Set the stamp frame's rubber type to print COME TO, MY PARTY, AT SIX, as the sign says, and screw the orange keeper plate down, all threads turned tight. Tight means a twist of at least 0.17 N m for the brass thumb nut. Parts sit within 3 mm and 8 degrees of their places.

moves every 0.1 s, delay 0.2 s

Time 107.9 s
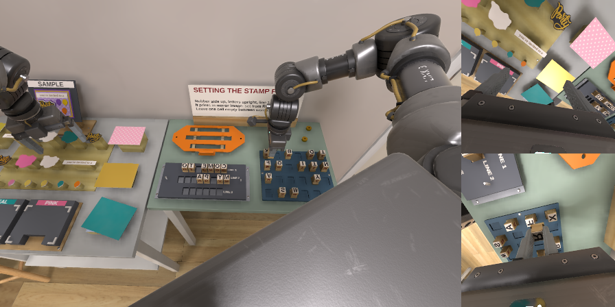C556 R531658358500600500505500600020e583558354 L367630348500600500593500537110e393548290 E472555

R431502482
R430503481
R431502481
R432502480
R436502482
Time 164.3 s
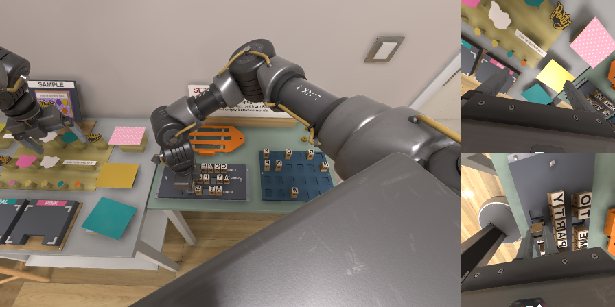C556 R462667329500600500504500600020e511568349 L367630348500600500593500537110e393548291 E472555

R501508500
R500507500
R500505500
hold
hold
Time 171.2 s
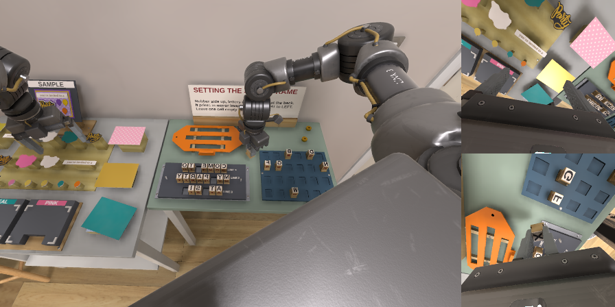C556 R513658358501600500561500421020e567562357 L367630348500600500593500537110e393548290 E472555

R456502477500447501500e452498500
R455502477500446501500e450496498
R457502478500447501500
R456503476500446500500
R456502476500446500500
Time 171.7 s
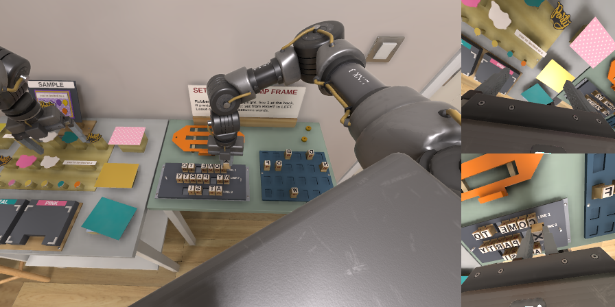C556 R491659347501600500600499501020e543563359 L367630348500600500593500537110e393548290 E472555

R456502476500445500500
R456502477500446501500
R457501478499448501500
R462501480500453500500
R472501485500464500500
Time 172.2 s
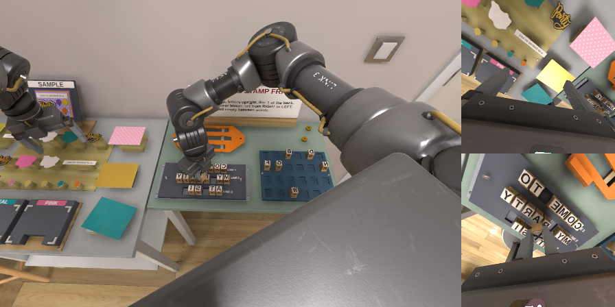C556 R469660336500600500558500581020e519562354 L367630348500600500593500537110e393548291 E472555

R483501490500478500500
R492500496500488501500
R495500498500493501500
R498500499
R499500499500499500500
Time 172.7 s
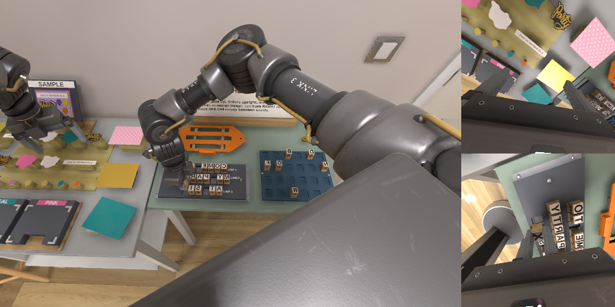C556 R456661330500600500507500600020e505560348 L367630348500600500593500537110e393548291 E472555

hold
hold
hold
R500509500
R500518500
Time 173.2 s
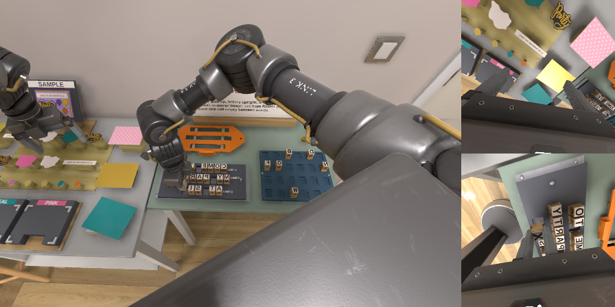C556 R456661329500600500505500600020e504560347 L367630348500600500593500537110e393548291 E472555

R500522500
R500518500
R500513500
R500509499
R500508500
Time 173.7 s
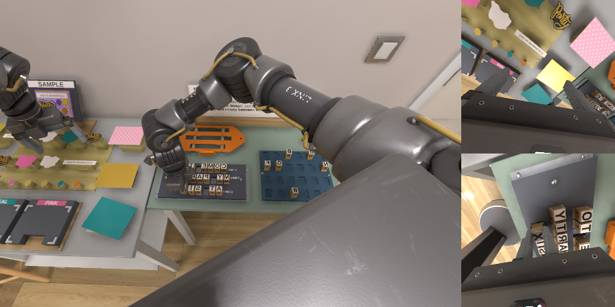C556 R456669329500600500505500600020e504565346 L367630348500600500593500537110e393548290 E472555

R501508499
hold
R500502500
R500501500
hold
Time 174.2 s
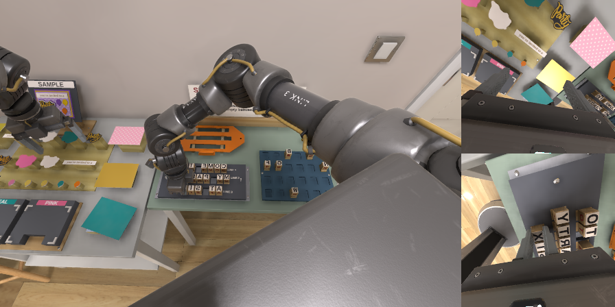C556 R456672329500600500505500600020e503568345 L367630348500600500593500537110e393548290 E472555

hold
R500501500499500499513
hold
R500501500500500500500
hold
hold
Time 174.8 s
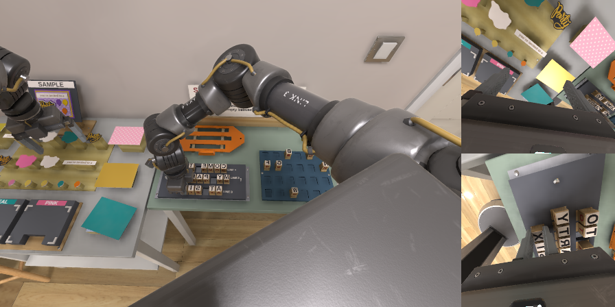C556 R455672329501600500505500600031e503568345 L367630348500600500593500537110e393548291 E472555

hold
hold
hold
R500489500
R502478503
R508474520
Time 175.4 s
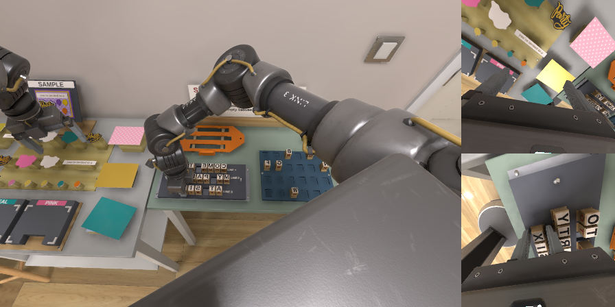C556 R456672329500600500505500600033e503568345 L367630348500600500593500537110e393548291 E472555

R516479540
R524489558
R527498566
R527503567
R525503561
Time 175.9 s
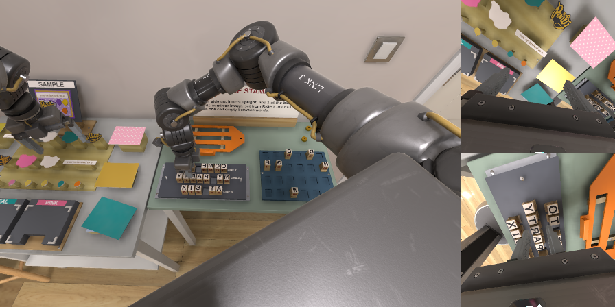C556 R463663346500600500505500600033e511560351 L367630348500600500593500537110e393548291 E472555

R517502544
R511501527
R505500513
R503500507
R501500503
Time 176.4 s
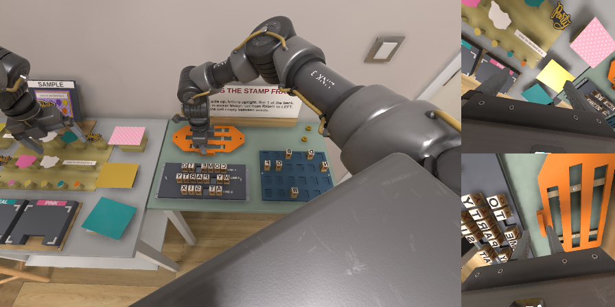C556 R472664369500600500505500600033e520560354 L367630348500600500593500537110e393548290 E472555

R501500501
hold
R500500500
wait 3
R500507500
R501515500500499500500
R501521499
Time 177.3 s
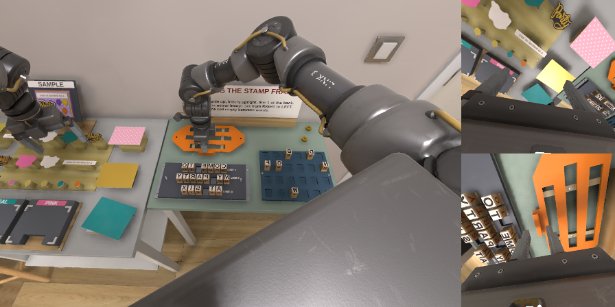C556 R473664370500600500505500600033e521560355 L367630348500600500593500537110e393548291 E472555

R501522499
R500519500
R500514500
R500507500
hold
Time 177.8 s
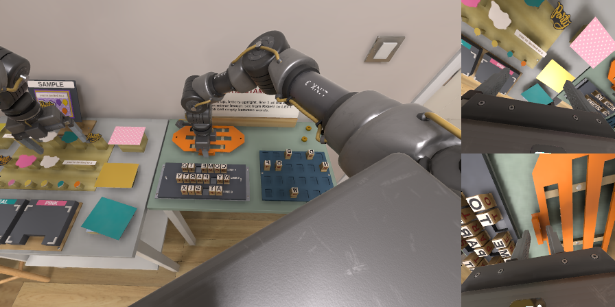C556 R473673370500600500504500600033e519566353 L367630348500600500593500537110e393548290 E472555

R500500500
R500499500500500500467
hold
hold
hold
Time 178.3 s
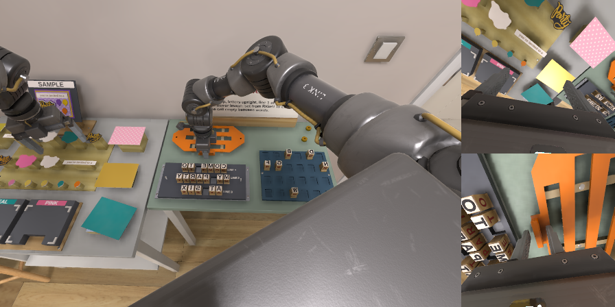C556 R473675370500600500504500600027e518568352 L367630348500600500593500537110e393548291 E472555

hold
hold
R500491500
R500481498
R499469493
R500464483
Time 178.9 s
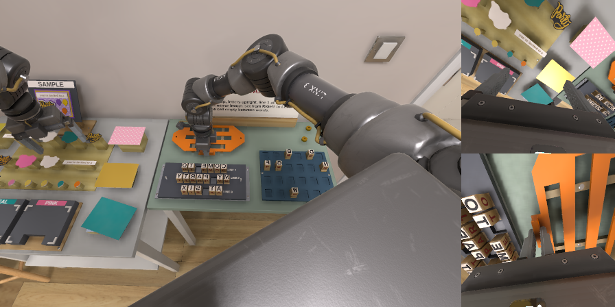C556 R473673370500600500504500600011e519567353 L367630348500600500593500537110e393548290 E472555

R499474467
R499490453e502493502
R499501445e497500499
R498503444e492504497
R498503445e490505496
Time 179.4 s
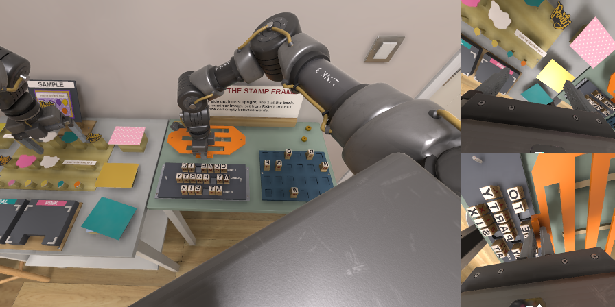C556 R472663356500600500504500600011e522558355 L367630348500600500593500537110e393548291 E472555

R498502444
R499501446
R499501450
R499502462
R499501477
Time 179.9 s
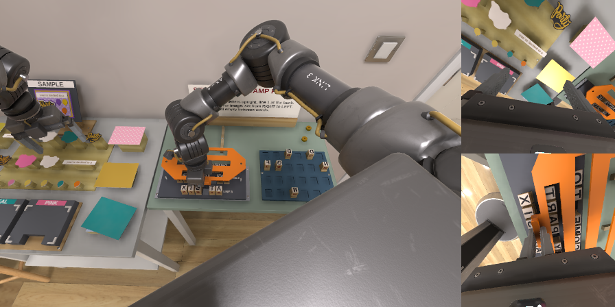C556 R471664329500600500504500600011e517561353 L367629348500600500593500537110e393548291 E472555

R499500489
R500500494
R500500497
R500499498
hold
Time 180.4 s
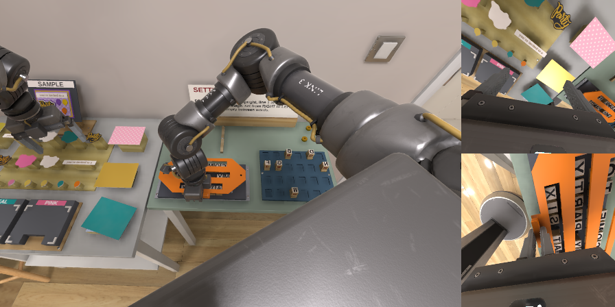C556 R471664319500600500504500600011e512563351 L367629348500600500593500537110e393548290 E472555

hold
hold
R501502500
R501504500
R501507499
R500507500
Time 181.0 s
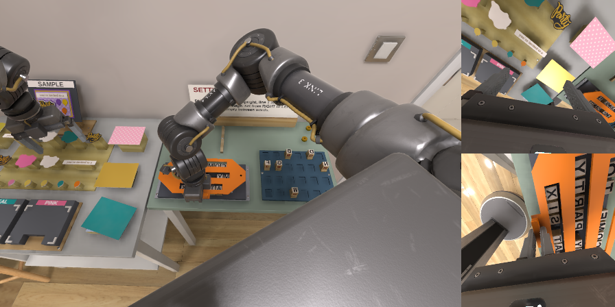C556 R471664319500600500504500600011e512563351 L367629348500600500593500537110e393548290 E472555

R500508500
R500508500
R500508500
R500507499
R500507500
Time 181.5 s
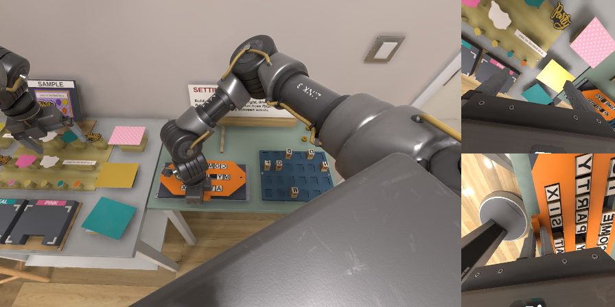C556 R471668319500600500504500600011e512567350 L367629348500600500593500537110e393548290 E472555

R500507500501501500500
R500507500
R500506500
R501504500
hold
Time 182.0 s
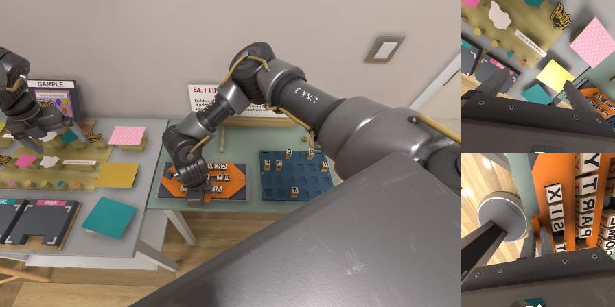C556 R471672319500600500505500600011e512570349 L367629348500600500593500537110e393548290 E472555

hold
R500501500500500500510
hold
hold
hold
hold
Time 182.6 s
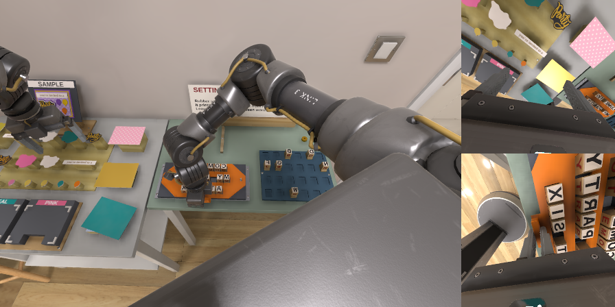C556 R471673319500600500505500600015e512570349 L367629348500600500593500537110e393548291 E472555

hold
R500488499
R502478501500500500515
R515471512
R532474524
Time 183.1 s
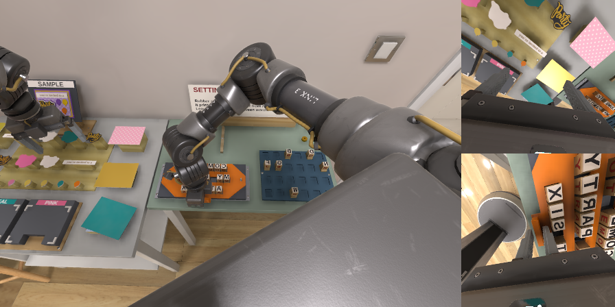C556 R471669319500600500505500600021e512567350 L367629348500600500593500537110e393548290 E472555

R548482536501500500500
R557493543502499500500e563484520
R560500546503500500500e565487515
R560501547503500500500
R560501546504500499500
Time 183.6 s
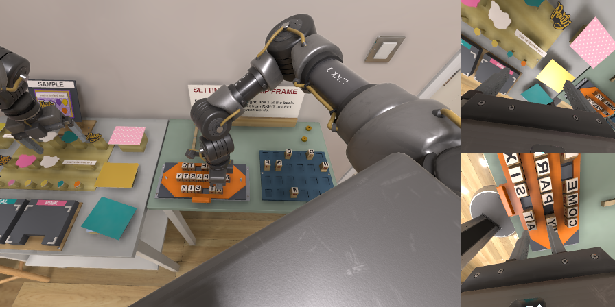C556 R490662334500600502504498600036e531560357 L367630348500600500593500537110e393548290 E472555

R561500546504500499500
R560500545504500500500e568497494
R560500546504500500500e570501489
R560501546504500500500e563498486
R560500547504500500500
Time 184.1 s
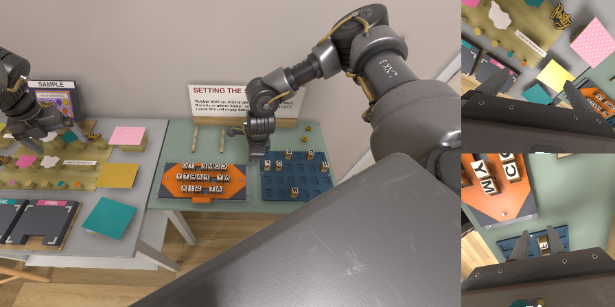C556 R521662356501600508504492600036e565556359 L367630348500600500593500537110e393548290 E472555

R560500546504500500500
R560500546505500499500e546503480
R560500546505500499500
R561500546504500500500
R560500546504500500500
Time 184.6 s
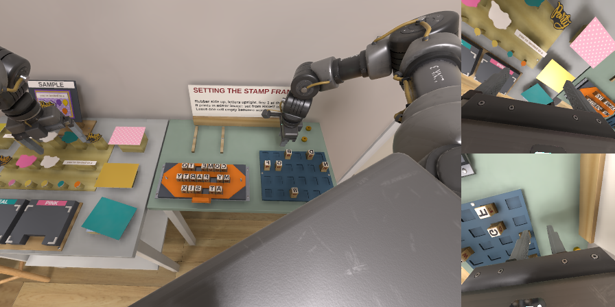C556 R551663379501599515504485599036e592555350 L367630348500600500593500537110e393548291 E472555

R558502545504500500500
R553509542504500500500
R545517535
R529521522
R511519510
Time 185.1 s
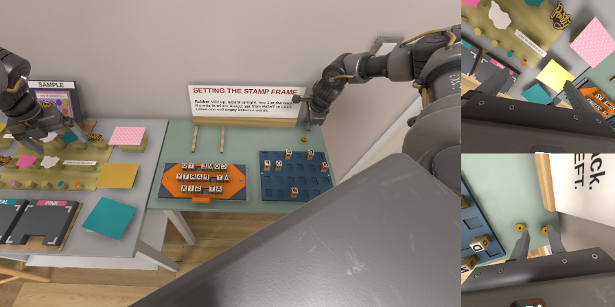C556 R580665400501598521505479598036e603557344 L367630348500600500593500537110e393548291 E472555

R501513502501500499500
R499507500
hold
R500501499
R499501499
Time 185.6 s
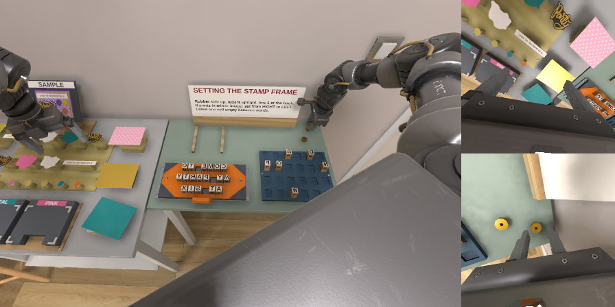C556 R586672404502598522504478598036e600563345 L367630348500600500593500537110e393548291 E472555

hold
hold
hold
R500506500
R500513500
R499515500
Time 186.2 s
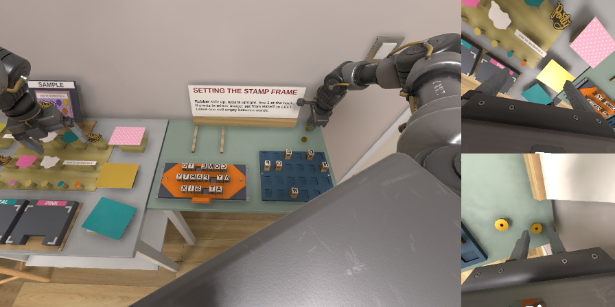C556 R585673404502598522504478597036e599563345 L367630348500600500593500537110e393548290 E472555

R499511501
R500506500
hold
hold
R500500499500500500464
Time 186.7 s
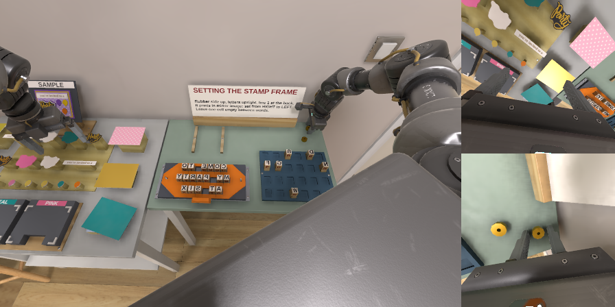C556 R585678404502598522504478598036e597567346 L367630348500600500593500537110e393548290 E472555

R500500500
hold
hold
hold
hold
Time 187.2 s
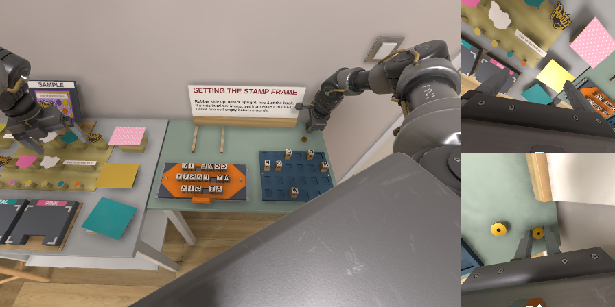C556 R585678404502598522504478598024e597567346 L367630348500600500593500537110e393548290 E472555

R500490500
R499478499
R495459498
R486451493e516468495
R467461485e507475499
R449482476e494488505
